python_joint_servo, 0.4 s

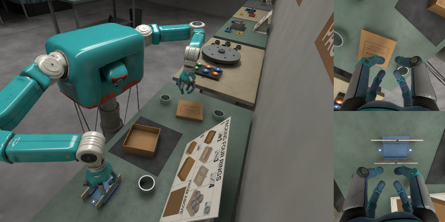R joints 47 74 -47 107 83 -88 -13, 426 -382 124, 0 1 -100, 59 81 1, 36, tips 0 -26 123, 23 0 123, 0 23 123, -23 0 123. L joints 80 68 -72 122 -85 85 -19, 383 239 193, 0 0 -100, 0 -100 0, 34, tips 0 25 123, 22 0 122, 0 -22 122, -22 0 122. Torso joints 481. Base. Camera 752 -543 766, -39 65 -65, 81 58 9
right.servo_j([0.816, 1.289, -0.818, 1.873, 1.446, -1.544, -0.225])
right.gripper.move(0.036)
right.move_thumb(0.000, -0.026, 0.123)
right.move_index(0.023, 0.000, 0.123)
right.move_middle(0.000, 0.023, 0.123)
right.move_ring(-0.023, 0.000, 0.123)
left.servo_j([1.393, 1.189, -1.262, 2.136, -1.489, 1.482, -0.334])
left.gripper.move(0.034)
left.move_thumb(0.000, 0.025, 0.123)
left.move_index(0.022, 0.000, 0.122)
left.move_middle(0.000, -0.022, 0.122)
left.move_ring(-0.022, 0.000, 0.122)
torso.move(0.481)
base.move(0.000, 0.000, 0.000)

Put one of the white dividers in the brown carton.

right.servo_j([0.816, 1.289, -0.818, 1.875, 1.446, -1.544, -0.224])
right.gripper.move(0.027)
right.move_thumb(0.000, -0.024, 0.123)
left.servo_j([1.348, 1.237, -1.273, 2.151, -1.520, 1.454, -0.375])
left.gripper.move(0.022)
left.move_index(0.021, 0.000, 0.122)
left.move_middle(0.000, -0.021, 0.122)
left.move_ring(-0.021, 0.000, 0.122)
